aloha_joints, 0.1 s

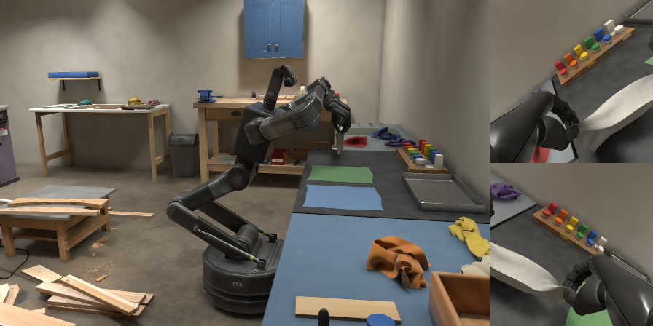R joints 129 42 -73 125 -96 98 -96, 461 -105 149, 1 9 -100, 100 0 1, 0, tips 16 41 122, 24 56 125, 5 56 124, -10 43 56, -22 41 51. L joints 138 41 -83 124 87 -92 84, 462 100 147, 0 -6 -100, -100 0 0, 0, tips 16 -43 123, 23 -56 125, 7 -53 124, -10 -43 56, -22 -42 51. Torso joints 101. Base. Camera 505 -2024 459, -24 94 -24, 97 25 -2
[2.402, 0.715, -1.457, 2.160, 1.514, -1.602, 1.468, 0.00, 0.016, -0.043, 0.123, 0.023, -0.056, 0.125, 0.007, -0.053, 0.124, -0.010, -0.043, 0.056, -0.022, -0.042, 0.051, 2.250, 0.726, -1.277, 2.176, -1.679, 1.708, -1.678, 0.00, 0.016, 0.041, 0.122, 0.024, 0.056, 0.125, 0.005, 0.056, 0.124, -0.010, 0.043, 0.056, -0.022, 0.041, 0.051, 0.101, 0.000, 0.000, 0.000]

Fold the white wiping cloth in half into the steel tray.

[2.401, 0.715, -1.457, 2.160, 1.514, -1.602, 1.468, 0.00, 0.017, -0.060, 0.115, 0.021, -0.046, 0.121, 0.006, -0.046, 0.120, -0.010, -0.043, 0.056, -0.021, -0.041, 0.052, 2.250, 0.726, -1.277, 2.176, -1.680, 1.707, -1.678, 0.00, 0.018, 0.060, 0.114, 0.022, 0.045, 0.120, 0.005, 0.047, 0.120, -0.011, 0.043, 0.056, -0.021, 0.041, 0.052, 0.101, 0.000, 0.000, 0.001]
